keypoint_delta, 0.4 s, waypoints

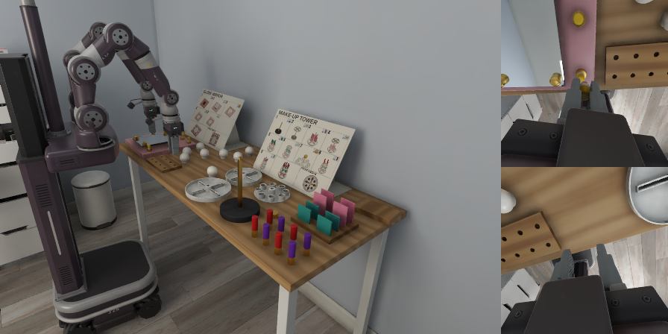R -319 469 1265, 0 100 0, 51 0 -86, 36. L -487 463 1531, 1 100 -2, 41 -2 -91, 15. Base. Camera 600, 0 40 92, 100 -1 0

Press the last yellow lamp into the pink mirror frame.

R500500500 L401501614500501520496500482 B500500500
